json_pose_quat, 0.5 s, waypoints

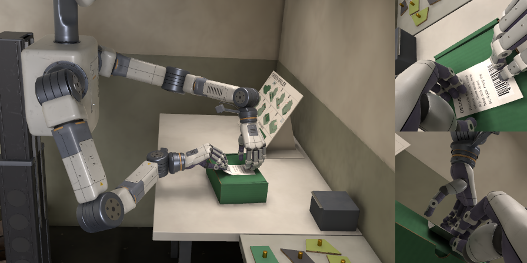R 549 -12 95, 84 10 -53, 53 7 85, 0, tips 16 37 124, 21 50 126, 5 51 125, -13 47 121, -28 49 109. L 628 20 92, -6 21 -98, -28 94 21, 39, tips 15 -19 124, 21 -73 125, 4 -74 125, -12 -76 122, -28 -78 110. Base. Camera 348 -1442 745, 7 93 -35, 100 -6 5
{"right": {"position": [0.549, -0.012, 0.095], "rotation": [0.321, 0.580, 0.655, 0.362], "gripper": 0.000, "thumb": [0.016, 0.037, 0.124], "index": [0.021, 0.050, 0.126], "middle": [0.005, 0.051, 0.125], "ring": [-0.013, 0.047, 0.121], "little": [-0.028, 0.049, 0.109]}, "left": {"position": [0.628, 0.020, 0.092], "rotation": [0.014, 0.142, -0.984, -0.107], "gripper": 0.039, "thumb": [0.015, -0.019, 0.124], "index": [0.021, -0.073, 0.125], "middle": [0.004, -0.074, 0.125], "ring": [-0.012, -0.076, 0.122], "little": [-0.028, -0.078, 0.110]}, "base": [0.000, 0.000, 0.000]}

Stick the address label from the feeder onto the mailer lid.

{"right": {"position": [0.549, -0.011, 0.094], "rotation": [0.321, 0.580, 0.656, 0.362], "gripper": 0.027, "thumb": [0.016, 0.021, 0.124], "index": [0.021, 0.065, 0.126], "middle": [0.005, 0.063, 0.125], "ring": [-0.013, 0.065, 0.122], "little": [-0.028, 0.067, 0.109]}, "left": {"position": [0.627, 0.022, 0.088], "rotation": [0.016, 0.142, -0.983, -0.112], "gripper": 0.043, "index": [0.022, -0.078, 0.126], "middle": [0.004, -0.076, 0.126], "little": [-0.027, -0.078, 0.110]}}
